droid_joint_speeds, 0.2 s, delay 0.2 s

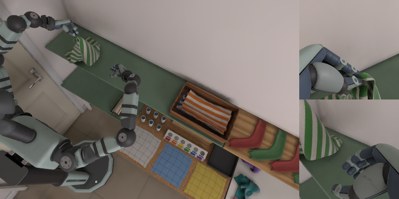R joints 121 44 77 78 36 -45 -28, 561 -103 579, -33 72 -62, 91 42 1, 28, tips 13 19 104, 18 60 105, 4 60 105, -11 61 102. L joints 142 29 73 62 59 -31 -26, 594 130 714, 11 -59 -80, -99 -1 -12, 0, tips 12 -33 105, 19 -41 105, 5 -42 107, -11 -38 102. Torso joints 840. Base. Camera 160 -536 1431, 39 17 -91, 51 -86 6

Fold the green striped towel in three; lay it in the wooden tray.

[0.00, 0.00, 0.00, 0.01, 0.00, 0.00, 0.00, 0.65, 0.000, 0.000, 0.000, 0.000, 0.000, 0.000, 0.000, 0.000, 0.000, 0.000, 0.000, 0.000, 0.16, -0.15, -0.04, 0.17, 0.27, 0.34, 0.43, 1.00, 0.000, 0.000, 0.000, 0.000, 0.000, 0.000, 0.000, 0.000, 0.000, 0.000, 0.000, 0.000, 0.000, 0.000, 0.000, 0.00]
